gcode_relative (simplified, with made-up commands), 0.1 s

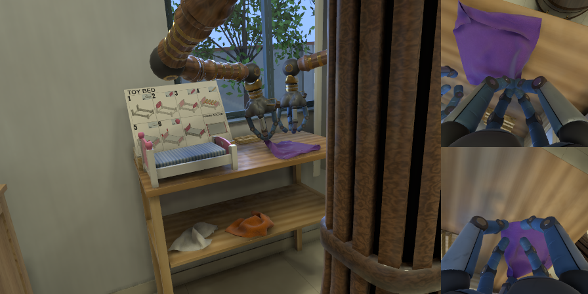R 737 -307 826, 0 0 -100, -92 40 0, 42, tips 0 -30 179, 31 0 179, 0 31 179, -31 0 179. L 674 -127 831, -1 -21 -98, -88 47 -9, 0, tips 0 11 178, 10 2 176, 1 -8 179, -10 0 179. Base. Camera -446 514 1144, 90 -34 -26, -37 -92 -8

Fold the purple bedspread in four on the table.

T1 G91 G1 X0.0 Y1.4 Z-0.1 A0.0 B0.0 C0.0 S41.9
